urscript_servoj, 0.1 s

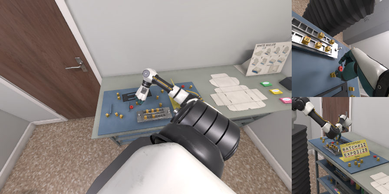R joints 5 46 102 89 -98 -107, 362 -330 934, 25 15 -96, -46 89 2, 14, tips 14 27 124, 16 67 125, 7 45 72, -10 40 65, -21 39 59. Torso joints 453. Base. Head -46 53. Camera 42 -59 1548, 42 -43 -80, -72 -70 0
servoj([0.0803, 0.8037, 1.7724, 1.5502, -1.7158, -1.8662])
rq_move(218)
set_thumb([0.014, 0.027, 0.124])
set_index([0.016, 0.067, 0.125])
set_middle([0.007, 0.045, 0.072])
set_ring([-0.010, 0.040, 0.065])
set_little([-0.021, 0.039, 0.059])
set_torso([0.453])
set_base([0.000, 0.000, 0.0000])
set_head([-0.7997, 0.9210])

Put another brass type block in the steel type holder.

servoj([0.2622, 0.6038, 1.6526, 1.3040, -1.7085, -1.6266])
rq_move(217)
set_thumb([0.015, 0.026, 0.124])
set_index([0.015, 0.067, 0.125])
set_middle([0.006, 0.045, 0.073])
set_ring([-0.010, 0.040, 0.066])
set_little([-0.021, 0.039, 0.060])
set_base([0.000, 0.000, 0.0001])
